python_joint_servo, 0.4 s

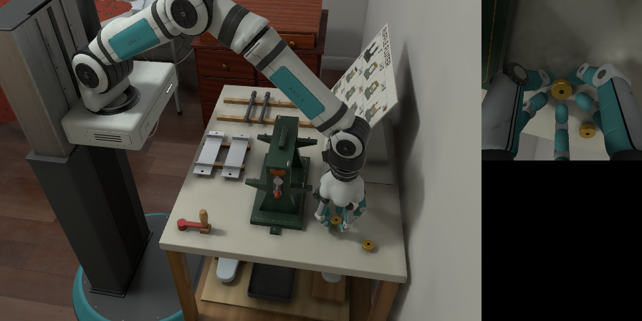R joints 14 51 80 0 50 15, 672 -156 24, -1 0 -100, 87 -50 -1, 38, tips 0 -27 146, 26 -8 146, 16 22 147, -16 22 147, -25 -8 146. Torso joints 668. Base. Camera 614 -864 835, -18 72 -67, 98 20 -5
arm.servo_j([0.250, 0.884, 1.389, -0.001, 0.876, 0.270])
arm.gripper.move(0.038)
arm.move_thumb(0.000, -0.027, 0.146)
arm.move_index(0.026, -0.008, 0.146)
arm.move_middle(0.016, 0.022, 0.147)
arm.move_ring(-0.016, 0.022, 0.147)
arm.move_little(-0.025, -0.008, 0.146)
torso.move(0.668)
base.move(0.000, 0.000, 0.000)

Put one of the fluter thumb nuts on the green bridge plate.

arm.servo_j([0.251, 0.894, 1.391, -0.001, 0.862, 0.269])
arm.move_index(0.026, -0.009, 0.146)
arm.move_middle(0.016, 0.022, 0.146)
arm.move_ring(-0.016, 0.022, 0.146)
arm.move_little(-0.025, -0.009, 0.146)
